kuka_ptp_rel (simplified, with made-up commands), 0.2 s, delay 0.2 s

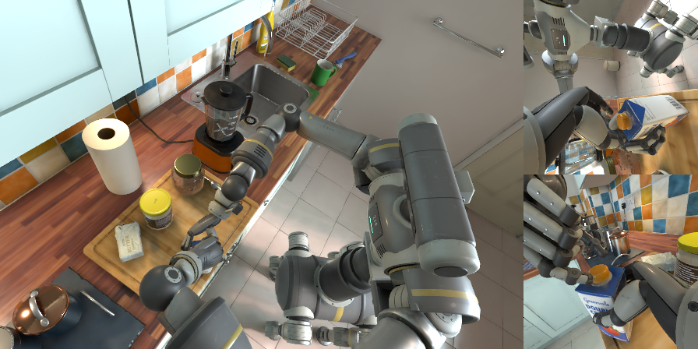R joints 98 32 -96 100 -115 19 -94, 613 96 97, -22 79 -57, 96 27 0, 49, tips 13 7 105, 18 68 105, 3 68 105, -10 68 102, -23 64 92. L joints 111 41 -93 79 143 -83 -138, 610 95 167, 25 -58 -78, 93 35 4, 25, tips 12 -13 104, 13 -64 105, 6 -37 62, -9 -34 55, -18 -33 50. Torso joints 216. Camera 590 313 820, -13 -58 -81, -97 -8 21

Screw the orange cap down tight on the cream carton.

R: GRIP(33.6)
L: PTP_REL {A1 -3.64, A2 3.85, A3 2.09, A4 4.58, A5 0.88, A6 7.64, A7 -1.75}
L: GRIP(23.3)
L: SET_thumb({thumb_x -0.6, thumb_y 4.6, thumb_z 1.4})
L: SET_index({index_x -0.6, index_y -6.5, index_z 1.3})
L: SET_little({little_x -0.2, little_y 0.0, little_z 1.2})
